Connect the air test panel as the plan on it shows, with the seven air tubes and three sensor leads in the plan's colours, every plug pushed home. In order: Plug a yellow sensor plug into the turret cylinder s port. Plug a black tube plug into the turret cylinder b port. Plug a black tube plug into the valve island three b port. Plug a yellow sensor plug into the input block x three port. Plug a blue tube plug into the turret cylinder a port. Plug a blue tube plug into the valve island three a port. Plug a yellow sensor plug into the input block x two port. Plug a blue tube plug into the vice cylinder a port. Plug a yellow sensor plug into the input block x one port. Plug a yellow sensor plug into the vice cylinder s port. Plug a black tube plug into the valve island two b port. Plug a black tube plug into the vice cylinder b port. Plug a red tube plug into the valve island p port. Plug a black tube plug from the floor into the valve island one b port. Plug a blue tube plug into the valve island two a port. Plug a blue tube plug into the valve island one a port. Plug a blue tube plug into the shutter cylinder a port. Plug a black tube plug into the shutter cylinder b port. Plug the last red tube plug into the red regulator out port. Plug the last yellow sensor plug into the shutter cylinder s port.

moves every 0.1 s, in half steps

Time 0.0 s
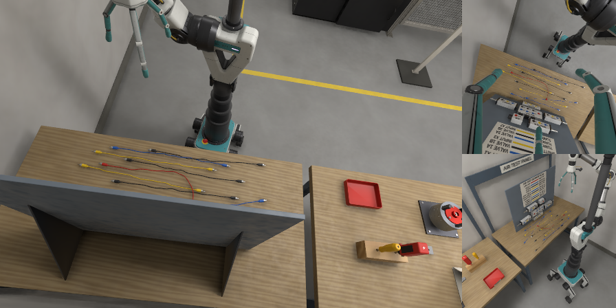C562 R452639398500600500597500474175t500404700i583548700m417548700e420609470

R503498503
R503496503t500506500i495497500m505497500
R503492503t500512500i490494500m510494500
Rt500512500i490494500m510494500
Rt500511500i491495500m509495500
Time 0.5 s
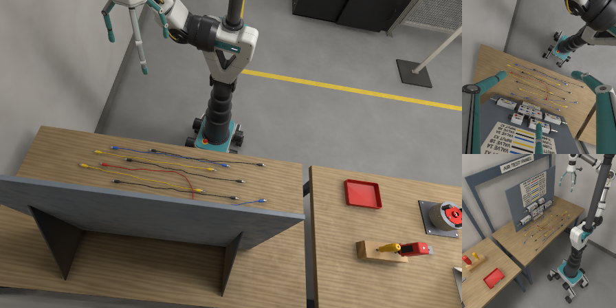C562 R452638398500600500597500474156t500416700i573542700m427542700e421608470

Rt500511500i490495500m510495500
Rt500511500i491495500m509495500
Rt500511500i491495500m509495500
Rt500511500i491494500m509494500
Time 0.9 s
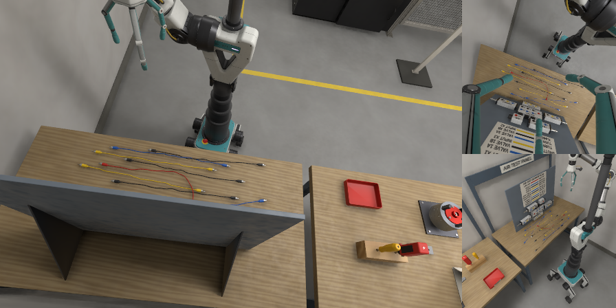C562 R452638398500600500597500474128t500430700i561536700m439536700e421608470

Rt500511500i491494500m509494500
Rt500511500i490494500m510494500
Rt500511500i490495500m510495500
Rt500511500i490495500m510495500
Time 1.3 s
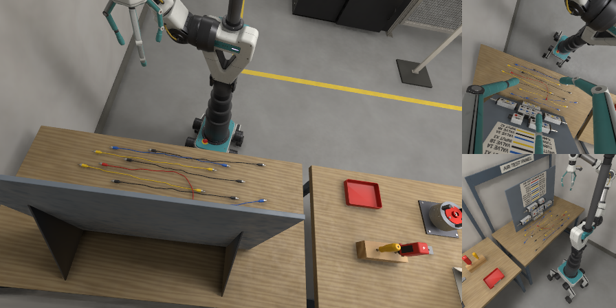C562 R452638398500600500597500474098t500446700i549528700m451528700e421608470

Rt500512500i490494500m510494500
Rt500512500i490494500m510494500 B503498507
Rt500512500i490494500m510494500 B508492523
Rt500512500i489494500m511494500 B514487540
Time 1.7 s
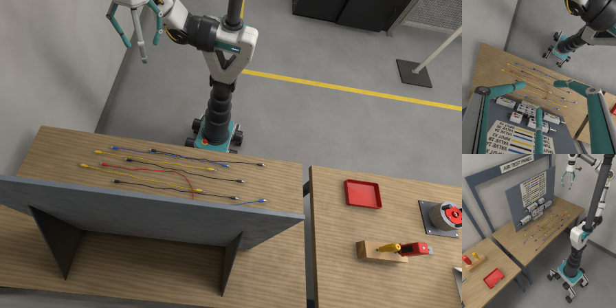C562 R454638396500600500597500477068t500462700i536521700m464521700e419608466

R497500497500500500500t500513500i489494500m511494500 B517484548
R496500500t500513500i489494500m511494500 B516485545
Rt500506500i489493500m511493500 B511489531
Rt500506500i495497500m505497500 B505496513
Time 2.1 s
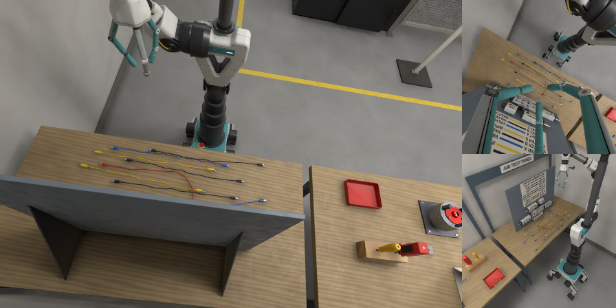C562 R456638382501600500599499489035t500477700i522513700m478513700e415609449

Ri495497500m505497500
Rt500506498i494497498m506497498
Rt500501500i499499500m501499500
Ri499500500m501500500
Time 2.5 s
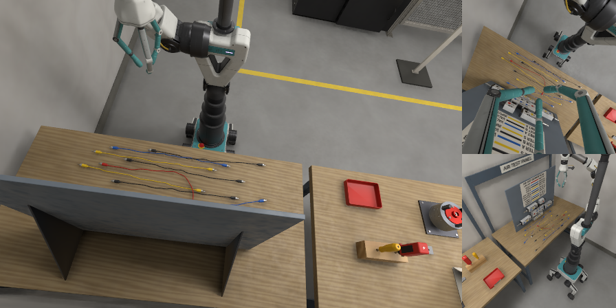C562 R459638382500600500599500489023t500483699i516509699m484509699e416608448

Ri501500501m499500501
hold
hold
hold
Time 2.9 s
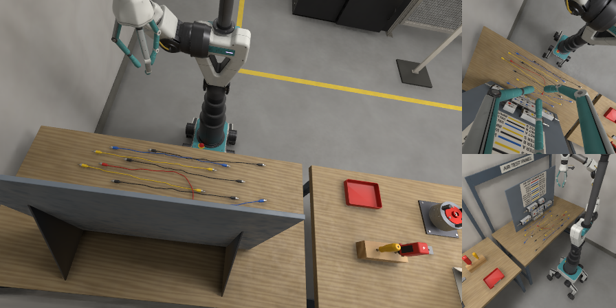C562 R457638382500600500599500489025t500481700i517509700m483509700e415608448

hold
hold
R503492503
R504480505e494490502
R504466505e494474502
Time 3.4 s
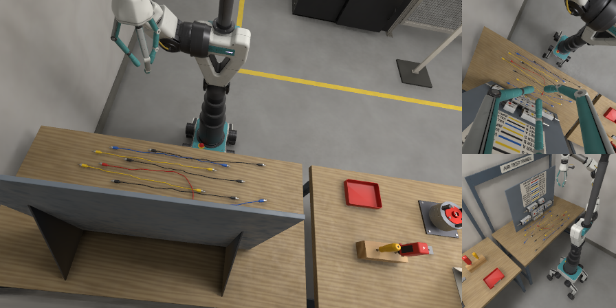C562 R457637382500600500599500489025t500481700i517509700m483509700e415608448

R504450507498500501500e495458504
R504438505e499452502
R503436503e501450502
R502442501e498452501
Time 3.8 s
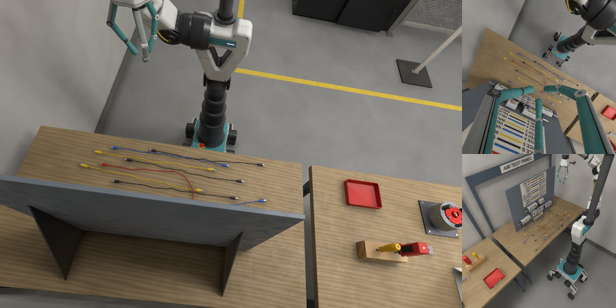C562 R457626383500600499599500489025t500481700i517509700m483509700e416600448

R504448501e494454500
R503446503e494452502
R504442505e495450504
R504440507498500499500e496448507
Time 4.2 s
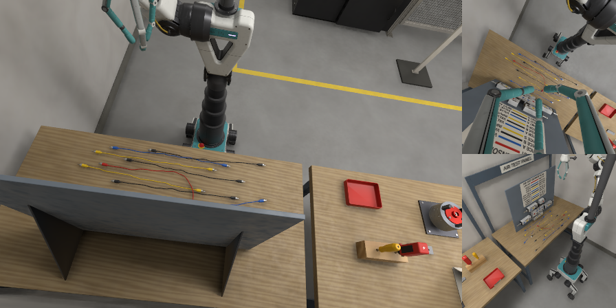C562 R457618383500600499599500489025t500481700i517509700m483509700e416591448

R504442507e494450508
R504442507e494450508
R504442507e495450505
R504446507e493450504
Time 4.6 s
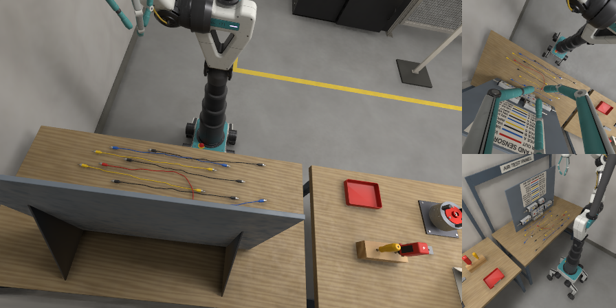C562 R458607383501600498599499489025t500481700i517509700m483509700e416581450

R504456505e489454505
R504470505e487468504
hold
hold
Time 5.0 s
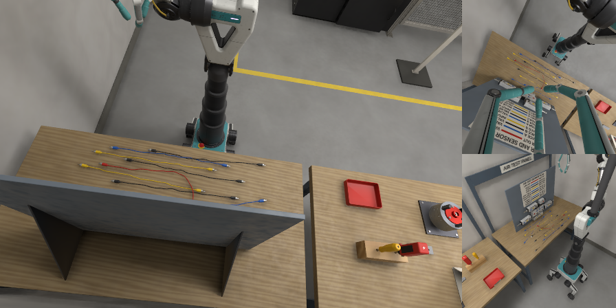C562 R458603384501600498599499489025t500481700i517509700m483509700e415575450

hold
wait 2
R502498501
R501502498498500501500
R497510490498500499500
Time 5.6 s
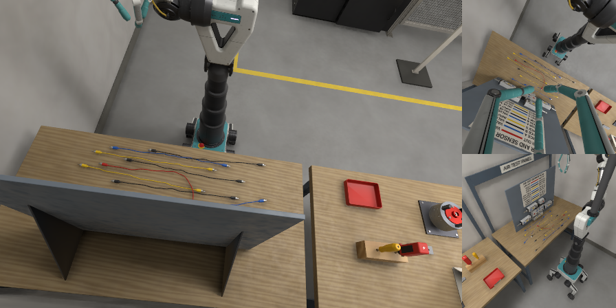C562 R457603384501600498599499489025t500481700i517509700m483509700e415575450

R490520480495500495500e481510507
R483530469493498491500e474514512
R474542460491498490500e467518516
R470554452488498487500e461524515
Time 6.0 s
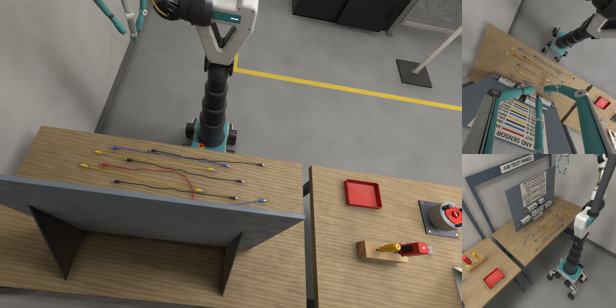C562 R454609377506600494599494490025t500481700i517509700m483509700e412576451

R463568444485498485500e454528519
R457580437483498484500e448534521
R450592433481498483500e444538524
R445604432477498479500e439546528
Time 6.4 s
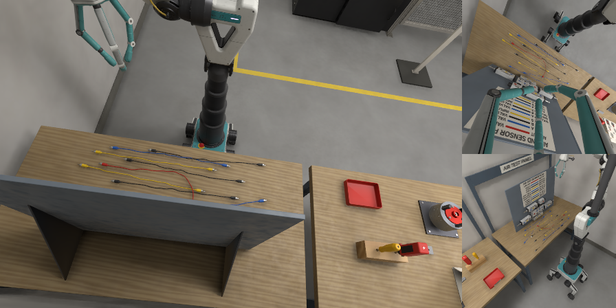C562 R447624365515598484598483493025t500481700i517509700m483509700e405581454

R442614433477498477500e436552531
R438626436474500476500e434558531
R439638440473502477500e433564534
R441650446471504477500e431570536
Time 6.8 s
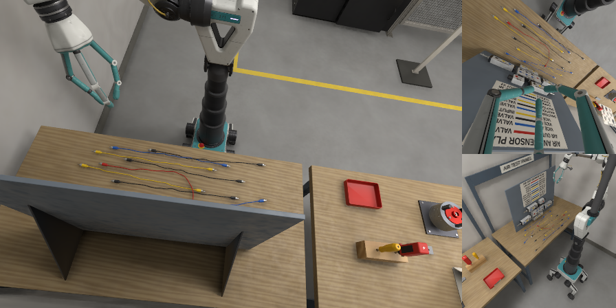C562 R437646353529591471595469496025t500481700i517509700m483509700e394590459

R446656455471506477500e434576538
R451664466469508478500e434584538
R458668477469510478500e437588541
R466668489467514480500e441592540
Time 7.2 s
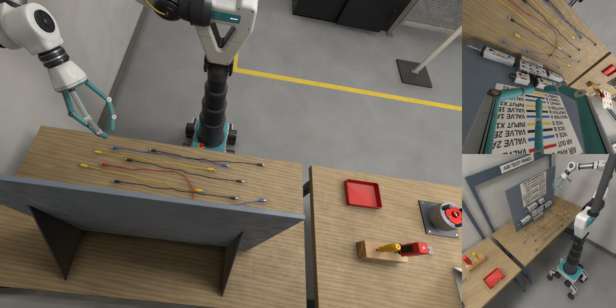C562 R428674345539580454589455499025t500481700i517509700m483509700e384602465

R472662497468518482500e447594540
R476652503467522487500e451596541
R477640508469524492500e457598539
R479630514470528496500e463596538
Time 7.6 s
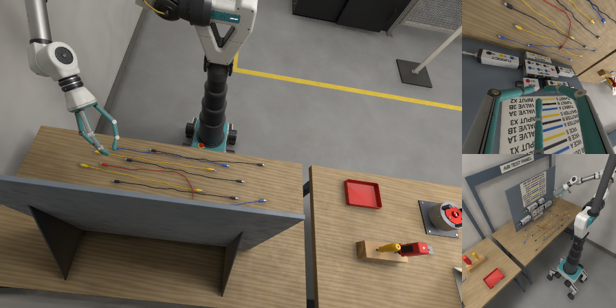C562 R423700344538566436585448497025t500481700i517509700m483509700e376617472

R485620521473528499500e468598534
R490612530475530501500e474594532
R496606538480530504500e479594529
R504598545483530505500e483590528
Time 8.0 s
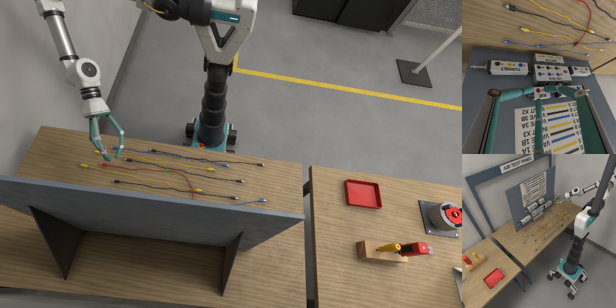C562 R420719348526556421584447490025t500481700i517509700m483509700e371632477

R508594552490530507500e487592527
R511584555492530509500e491588521
R516574558496526509500e495576518
R520566557499524511500e497570511
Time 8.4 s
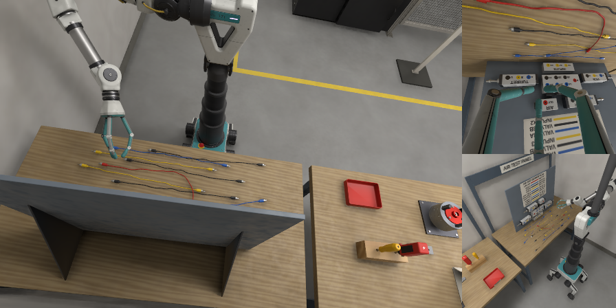C562 R421733358510553416584450479025t500481700i517509700m483509700e369647481

R520556557501522510500
R522548554503520510500
R519540551505516509500
R518534547506514507500
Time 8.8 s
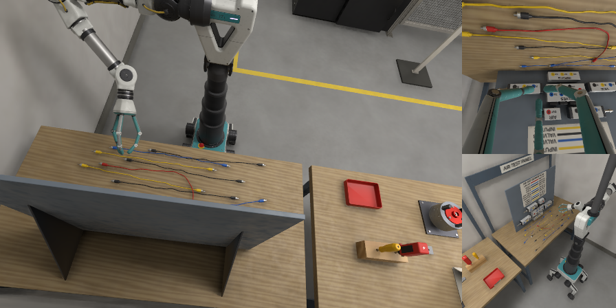C562 R423742367498555417584455469025t500481700i517509700m483509700e369658482

R515526539506512507500
R516520533504508505500
R511512524504506505500
R509506516
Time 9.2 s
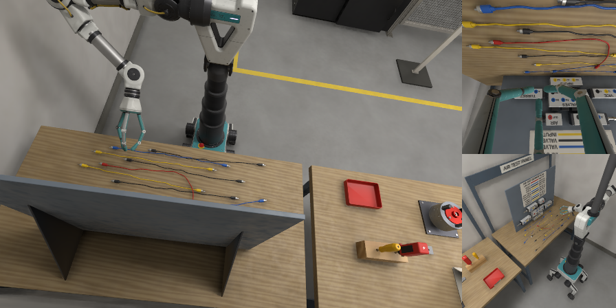C562 R424746372492557418583459463025t500481700i517509700m483509700e369663483

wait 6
R504496501
hold
hold
R521498492
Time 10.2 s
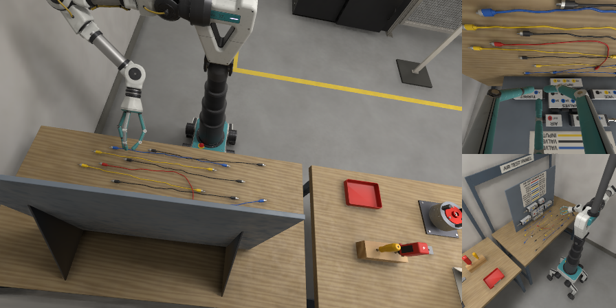C562 R425746373492558419583459463025t500481700i517509700m483509700e370664483

R543500484
R572502469
R596504456502502499500
R614506449
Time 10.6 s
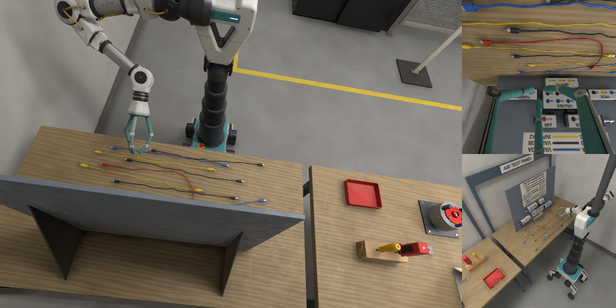C562 R434747368492558419583459463025t500481700i517509700m483509700e374683482

R623506444504500499500
R625506444e594652421
R627506443504500501500e596632412
R626506445e603612408
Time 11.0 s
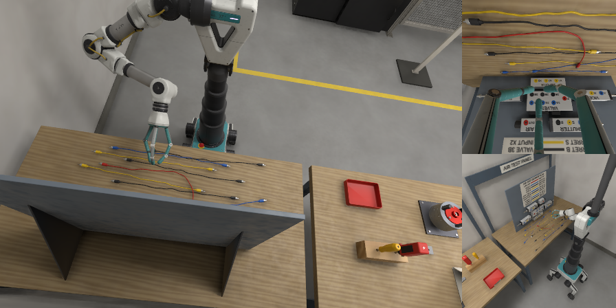C562 R455749358492560420583460461025t500481700i517509700m483509700e390713469

R622506447e606592412
R609506452502500499500
R595504461502500499500
R569502472
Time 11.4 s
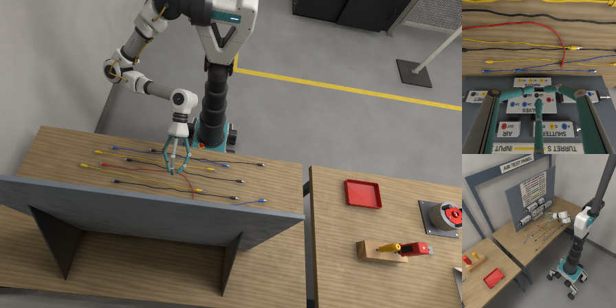C562 R472750350492561421583460461025t500481700i517509700m483509700e408727455

R547500482
R524498491
R513498496
hold
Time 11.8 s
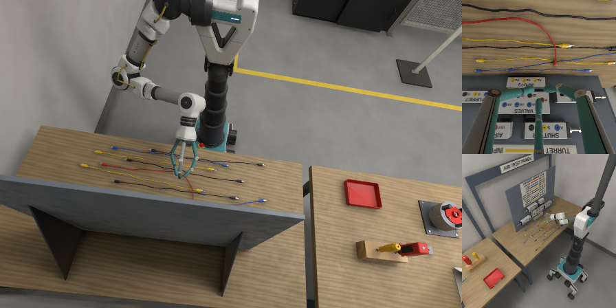C562 R480750347491561421583460460025t500481700i517509700m483509700e414730451

hold
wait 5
R501498504
hold
hold
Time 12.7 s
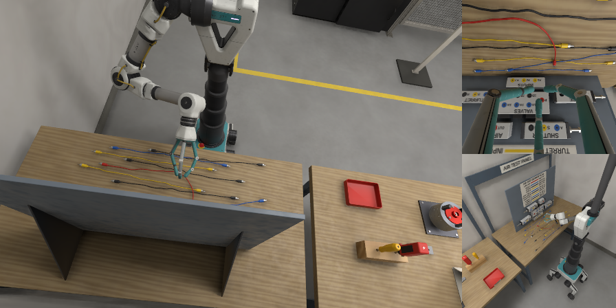C562 R480751347492561421583460460025t500481700i517509700m483509700e414730451

hold
R508510491502498499500
R516526477504496499500
R527548457506492500500
